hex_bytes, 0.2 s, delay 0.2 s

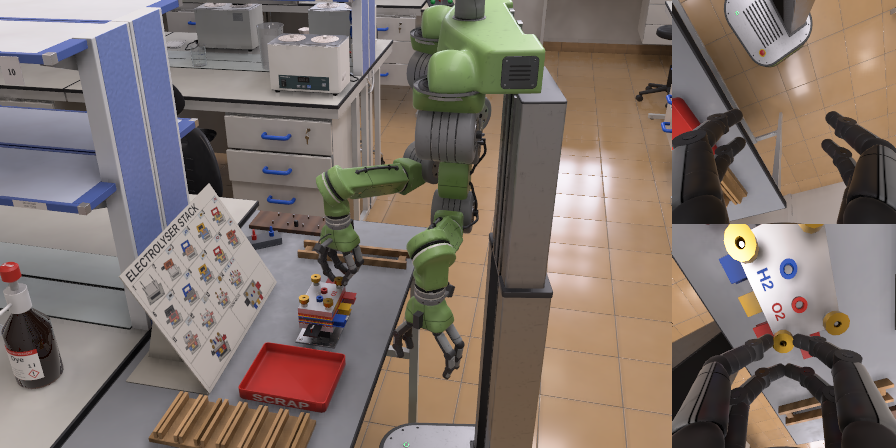R -17 954 1500, 4 100 6, -82 0 58, 18, tips 19 -18 147, 18 17 146, -18 6 142, -18 -5 143. L 155 946 1161, 0 100 0, 79 0 -62, 93, tips 18 54 147, 18 -54 147, -18 -55 146, -18 55 147. Base. Camera 1076, -2 48 88, 100 4 0

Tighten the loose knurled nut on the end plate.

8037EC80181B7FF999F9D800800800800800800800800800800800800800800800800800800436800800800800800800800800800800800800800800800
